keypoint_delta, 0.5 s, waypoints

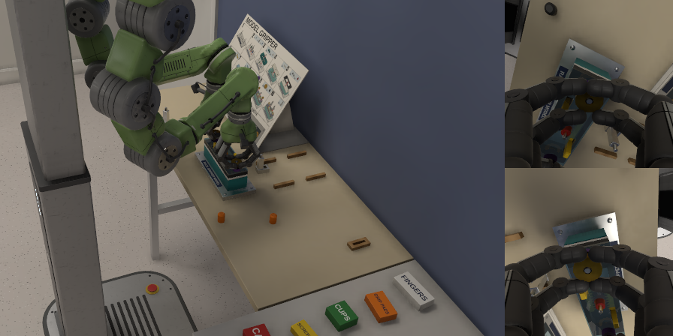R 28 962 1278, 0 100 0, -97 0 -23, 1, tips 19 -9 130, 18 8 130, -18 7 130, -18 -8 130. L -35 959 1414, 1 100 0, 64 -1 77, 0, tips 19 4 127, 18 -8 129, -18 -10 130, -18 11 130. Base. Camera 1050, 5 60 80, 100 -8 0

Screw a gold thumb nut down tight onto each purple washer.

R502502500489500482511500518t499508495i500490493m500488492r500512493 L500503500505501478493500522t500499499i500510494m500511494r500486493 B500499500
